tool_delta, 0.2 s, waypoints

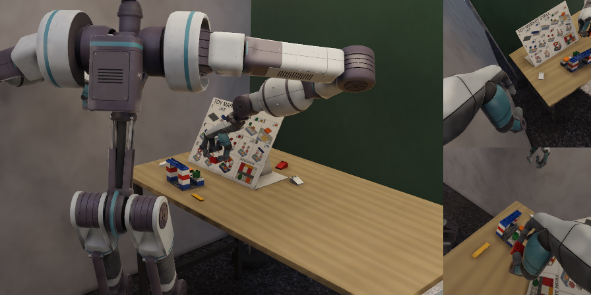R -24 705 1946, -6 99 -12, -77 3 64, 14, tips 25 34 133, 26 81 135, 9 56 79. L -509 585 2220, 4 99 -12, -83 -3 -55, 23, tips 24 -28 133, 25 -88 135, 8 -55 93. Base. Camera 826, 0 32 95, 100 0 0

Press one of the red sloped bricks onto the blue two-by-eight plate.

R519551481497500510487t501510496i502488495m500500500 L500499500501499499501t500500500i500500500m500500500 B500500500
